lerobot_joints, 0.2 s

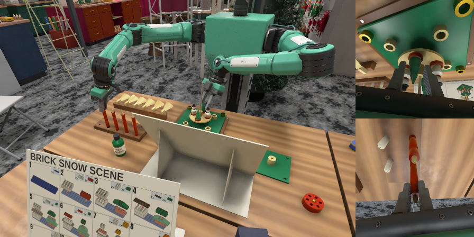R joints 96 35 -104 62 -96 86 -80, 768 -372 130, 8 -25 -97, 95 31 0, 14. L joints 96 23 -107 130 53 -75 93, 463 -1 94, 46 -18 -87, 38 93 1, 33. Torso joints 520. Base. Camera 1243 337 606, -69 -44 -57, -52 85 -3
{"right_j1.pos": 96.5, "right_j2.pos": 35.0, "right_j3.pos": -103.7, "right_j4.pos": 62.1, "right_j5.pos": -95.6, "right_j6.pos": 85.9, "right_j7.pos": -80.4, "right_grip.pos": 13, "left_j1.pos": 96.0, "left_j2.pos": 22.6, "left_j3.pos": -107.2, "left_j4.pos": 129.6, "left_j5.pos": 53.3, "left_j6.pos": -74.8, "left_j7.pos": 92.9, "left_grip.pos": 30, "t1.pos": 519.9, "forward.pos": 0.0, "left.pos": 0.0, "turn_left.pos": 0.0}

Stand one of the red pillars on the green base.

{"right_j1.pos": 100.5, "right_j2.pos": 35.6, "right_j3.pos": -102.8, "right_j4.pos": 64.3, "right_j5.pos": -94.3, "right_j6.pos": 90.5, "right_j7.pos": -79.3, "right_grip.pos": 0, "left_j1.pos": 98.8, "left_j2.pos": 24.0, "left_j3.pos": -105.5, "left_j4.pos": 132.7, "left_j5.pos": 56.9, "left_j6.pos": -75.9, "left_j7.pos": 93.4, "left_grip.pos": 30, "t1.pos": 522.4, "forward.pos": 0.0, "left.pos": 0.1, "turn_left.pos": 0.0}
